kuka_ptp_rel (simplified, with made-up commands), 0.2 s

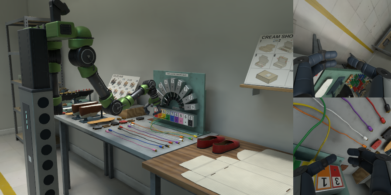R joints -4 26 89 -11 -90 -124, 653 -153 101, 0 38 -93, -64 71 29, 23, tips 0 -21 130, 12 20 131, -12 20 131. L joints 69 0 121 -45 -69 -132, 142 703 141, -13 45 -88, -45 76 46, 23, tips 0 20 130, 12 -19 130, -12 -19 130. Torso joints 597. Base. Camera -634 -1623 564, 64 75 -17, 76 -65 -1

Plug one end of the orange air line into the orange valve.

R: PTP_REL {A1 -2.79, A2 -0.95, A3 0.23, A4 1.57, A5 2.78, A6 -4.65}
R: GRIP(22.9)
L: GRIP(23.0)
